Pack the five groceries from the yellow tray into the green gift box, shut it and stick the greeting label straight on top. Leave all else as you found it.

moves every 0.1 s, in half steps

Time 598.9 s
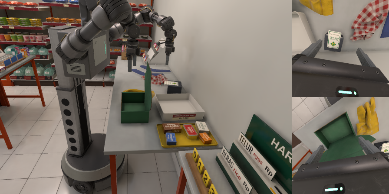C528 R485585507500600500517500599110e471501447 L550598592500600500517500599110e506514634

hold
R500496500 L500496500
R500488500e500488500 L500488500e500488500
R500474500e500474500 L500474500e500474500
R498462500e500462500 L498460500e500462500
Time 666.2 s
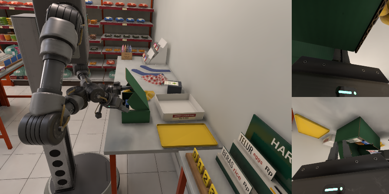C528 R483625449558569543422532554015e428585357 L486624523599488511489500599002e385609562

R546494481489482514500 L500498500
R545494485490484510500
R551492488492486511500
R561488498494488511500
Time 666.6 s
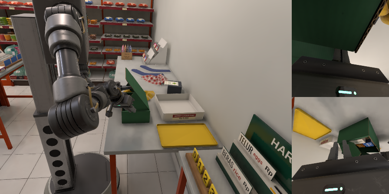C528 R493623447549576544415530543015e457567348 L486623523599488511489500599002e386609562

R572486508496492510500
R569478522496492510500
R558460540496490510500
R550442553494488509500
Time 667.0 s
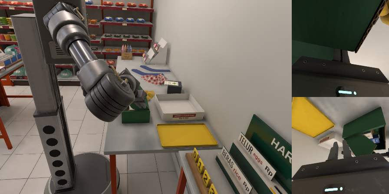C528 R505617452542579545411526537015e480553353 L486623523599488511489500599002e385609562

R539428568494486511500
R529416580492484513500
R517408588492482513500e629400634
R506406592492482513500
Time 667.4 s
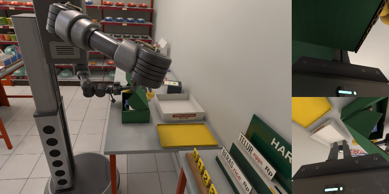C528 R511600467531584545406521525015e506539374 L486624523599488511489500599002e385609562

R492410592491480515500
R482416592491476517500
R468438582490470521500
R452468567492464523540
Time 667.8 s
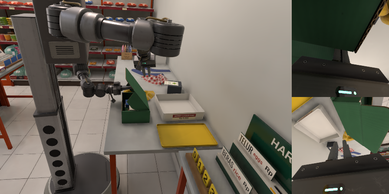C528 R506586484513589544401511507015e519521396 L486624523599488511489500599002e386609562

R442498543494466521540
R444522519497474518540
R457526505498482512540
R480516499499492506540
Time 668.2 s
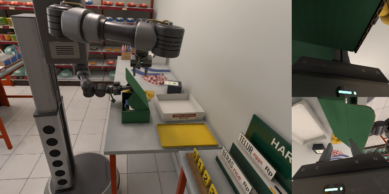C528 R497589488496591542401500490059e520524402 L486624523599488511489500599002e385609563

R494504499500498502538
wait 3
R500500500
hold
hold
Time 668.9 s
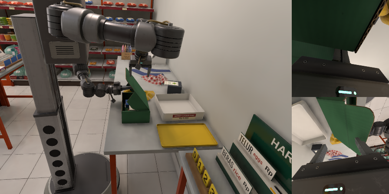C528 R497589488495591542401500490090e520524402 L486624523599488511489500599002e385609562

R482518499
R464538498
R456554497
R462560498
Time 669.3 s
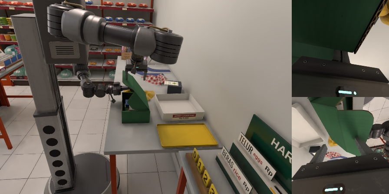C528 R490596488495591542401499490090e520529404 L486624523599487511489500599002e385609562

R468564497
R478562498
R500562500
R520562501e486540485
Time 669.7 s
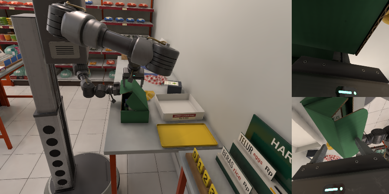C528 R488608488495590542401499490090e518540404 L486623523598486510489500599002e386610562

R534552502499500494500e490528486
R540536503500500488500e491524490
R538516502503500472500e496514499
R532502501505500460473e498508512
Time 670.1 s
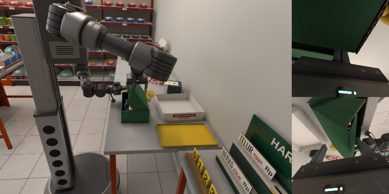C528 R495614488505590543401510490091e516545402 L486624523599488511489500599002e386609562

R518496501503500468500
hold
hold
hold
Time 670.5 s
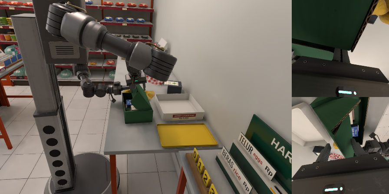C528 R496613488513589544402520490064e516545403 L486623524598488513487499599003e386610561

R504498501
R500498500500500500500
R484498499498500510500
R466498498499500520500
R460498497498500524500
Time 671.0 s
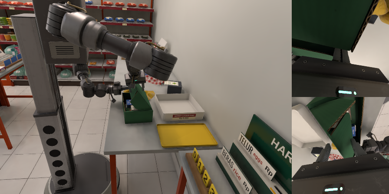C528 R493613488507590543401513489064e516545404 L486623523598488513487499599003e386610561

R462500496498500522500 L496500497498504498512
R476500498
R486502500499500506500
R496502501
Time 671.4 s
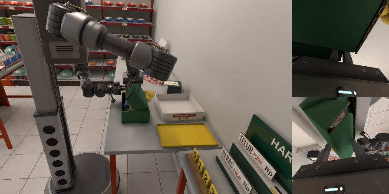C528 R488613487499591542401504490065e516545404 L486623523599487511489500599015e385609562

hold
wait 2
L498500500
L492500499
L466502496
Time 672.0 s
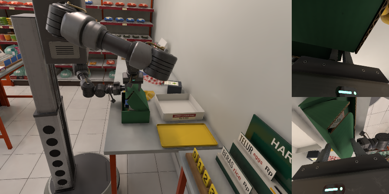C528 R488613487499591542401503490065e516545404 L485623523599487511489500599015e385609562

L438506493e446494497
L424506493e428490492
R498502500500500498497 L430504496
R492510499502500490500 L448500507
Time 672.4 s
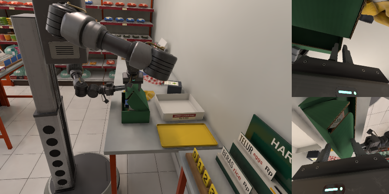C528 R488613487499591542401504490065e516545404 L472624522599487511489500599015e374608561

R486520500501500480504 L463496526
R482528499502500474500 L474490556
R482528499503500470507 L478484583
R484528499503500470500 L484480595
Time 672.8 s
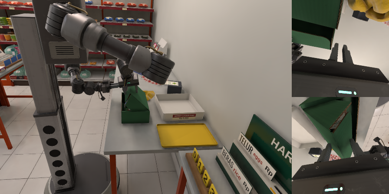C528 R485617487514589544403520490058e515551409 L466623531599487511489500599015e368604571

R486526500502500474500e495520552 L489480587
R492516501501500484500e502510537 L492488556
Re501502516
R500502500 L500500502
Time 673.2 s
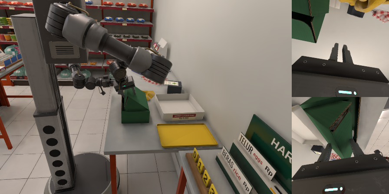C528 R483621487525586545406532491058e515554416 L464620544599487511489500599015e365600581

hold
hold
R496514499502500490510e501504520 L526504525477512502525e521490542
R490528500501498482507e497518532 L554508552454524506500
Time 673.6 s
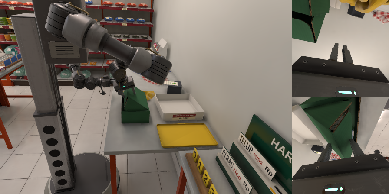C528 R483621487527585546407534491059e514554417 L466620544599488509491505599015e367600583

R492540501500498486500e472554477 L580510579439530510500
R498540502501500496505e448580412 L590512589434532515500
R499532496499502508500e458558414 L594512591434532519500
R495518493499500520517e482514450 L592512589435530521500
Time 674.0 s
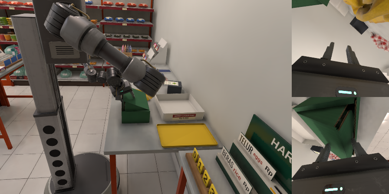C528 R481629487530584546408538490071e508565408 L483622561600497491510547588040e378591605

R490508498497500530500 L597516588435528525500
R488502500496500534500 L601522584436526528500
R486502502496500536500 L606524577438524530500
R488502500496500534500 L608526567440522532500
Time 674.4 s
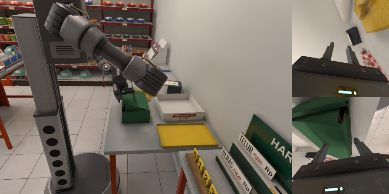C528 R479630486512589543402518490084e509561405 L503626578596506472512581557040e391582616

R490514498498498524500 L612526558443520535500
R492526497500498514503 L613528552445518537500
R492536497 L608528545449514538500
R496534499 L596526535455512535500
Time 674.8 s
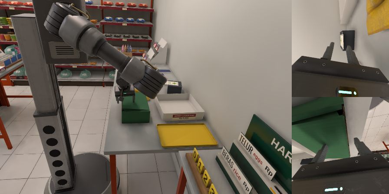C528 R477634486501590543401507489086e508563401 L525632589589514457495598522040e411582615

R498524498 L578520519464510530500
R500506498 L556516506476508524500
R506480501496500501500 L533510499485504514500
R515450507494502501460
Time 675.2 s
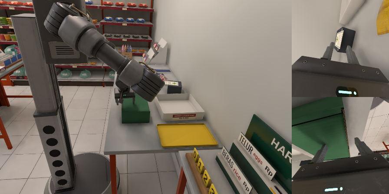C528 R477635486501591542401507489087e507564401 L537635591584518448480598503040e428580610

R537422519487502502460e562408576 L500502500500500502500
R556412528479500503460e565382596
R573412535473500503460e556370601
R577422536471502505460e541366594
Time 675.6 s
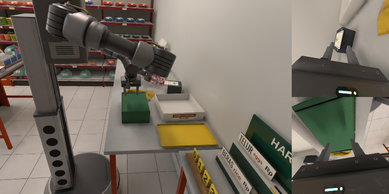C528 R487619491500595532401504489053e519543417 L537635591584519448479598502040e429580610

R570438530475502504460e526384575
R557454524479500503461e512410563
R532474514487500502500e504450537
R513488504e501476516
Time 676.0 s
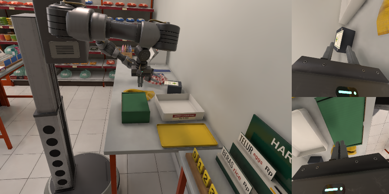C528 R499609496498598518401500489000e522525430 L537635591584519448479598503040e429580610

hold
hold
R500500500
L509502493
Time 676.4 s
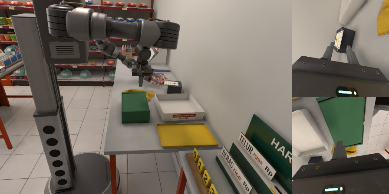C528 R499609496498598517401500489000e522524430 L538635591584519448479598503040e429580610

L525508482
L544510471
L550508466
L548502470
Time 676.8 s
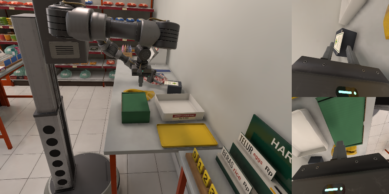C528 R499609496498598517401500489000e522524430 L545637587583519448480598502040e437581604

L539502476
L525500486
L512500492
hold
